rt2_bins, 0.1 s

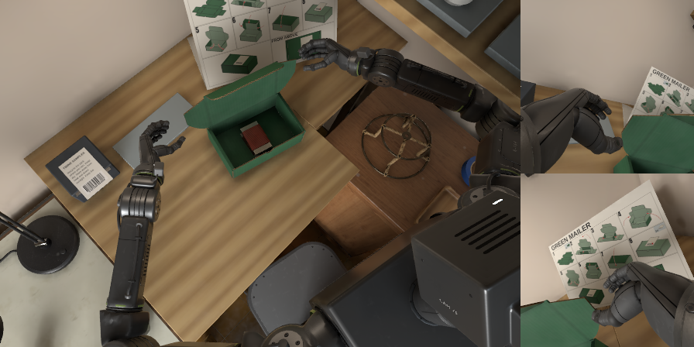R 599 -219 154, 34 87 -36, 91 -40 -12, 40, tips 12 13 105, 17 66 105, 3 66 105, -11 66 102, -23 68 92. L 596 167 153, 23 -89 -40, -96 -26 3, 41, tips 13 -12 104, 18 -66 105, 3 -66 106, -10 -67 102, -23 -68 91. Base. Camera 217 225 943, 22 -21 -95, -54 -84 6

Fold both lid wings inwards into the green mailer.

0 128 128 128 128 128 128 127 128 128 128 128 128 128 128 128 128 128 128 128 128 128 128 128 128 128 128 129 129 127 128 128 128 128 128 128 128 128 128 128 128 128 128 128 128 128 128 128
